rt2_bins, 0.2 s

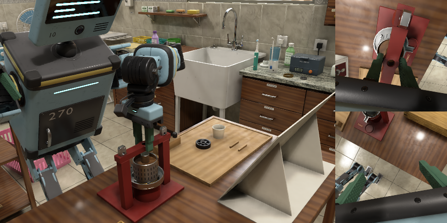R 372 -284 323, 30 31 -90, 70 -71 -1, 110. L 565 -9 180, -1 0 -100, -100 -7 1, 32. Base. Camera 1143 -432 577, -69 61 -39, 67 74 -2

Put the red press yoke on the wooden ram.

0 128 128 128 128 128 128 0 128 128 128 127 127 128 147 128 128 128
